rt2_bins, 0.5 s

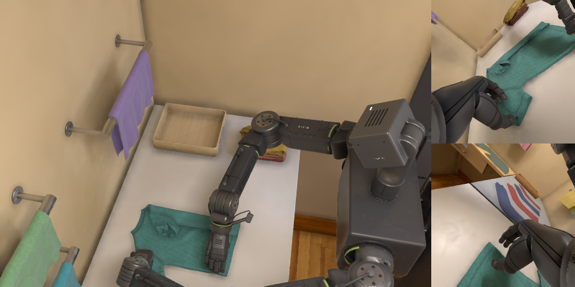R 429 64 849, -1 0 -100, 0 100 0, 30, tips 13 18 104, 18 61 105, 3 61 105, -11 61 102, -23 63 91. L 640 132 852, 4 1 -100, -14 99 0, 32, tips 13 -17 105, 18 -62 105, 4 -61 105, -10 -62 102, -23 -63 91. Base. Camera 322 707 2121, 13 -65 -75, -98 -19 0

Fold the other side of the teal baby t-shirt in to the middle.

0 126 134 116 128 128 128 159 128 128 128 128 128 128 128 128 128 128 128 128 128 128 128 130 127 114 129 128 128 155 128 128 128 128 128 128 128 128 128 128 128 128 128 128 128 128 128 128
